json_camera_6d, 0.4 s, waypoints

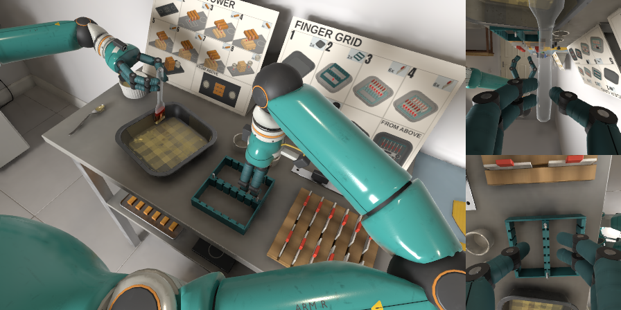R 54 49 580, -4 62 78, -51 66 -55, 33, tips 0 -26 146, 12 24 147, -12 24 147. L -186 -186 684, 82 56 -11, 52 -67 53, 12, tips 0 16 145, 12 -13 145, -12 -13 146. Camera 594, 4 -62 -78
{"right": {"position": [0.054, 0.049, 0.580], "rotation": [0.859, 0.424, -0.288, -0.511, 0.660, -0.550], "gripper": 0.033, "thumb": [0.000, -0.026, 0.146], "index": [0.012, 0.024, 0.147], "middle": [-0.012, 0.024, 0.147]}, "left": {"position": [-0.186, -0.186, 0.684], "rotation": [-0.220, 0.494, 0.841, 0.524, -0.667, 0.530], "gripper": 0.012, "thumb": [0.000, 0.016, 0.145], "index": [0.012, -0.013, 0.145], "middle": [-0.012, -0.013, 0.146]}}

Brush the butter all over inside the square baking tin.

{"right": {"position": [0.054, 0.049, 0.580], "rotation": [0.859, 0.424, -0.289, -0.511, 0.661, -0.550], "gripper": 0.033, "thumb": [0.000, -0.026, 0.146], "index": [0.012, 0.024, 0.147], "middle": [-0.012, 0.024, 0.147]}, "left": {"position": [-0.221, -0.160, 0.663], "rotation": [-0.231, 0.481, 0.846, 0.532, -0.666, 0.524], "gripper": 0.000, "thumb": [0.000, -0.012, 0.130], "index": [0.012, 0.007, 0.136], "middle": [-0.012, 0.011, 0.133]}}
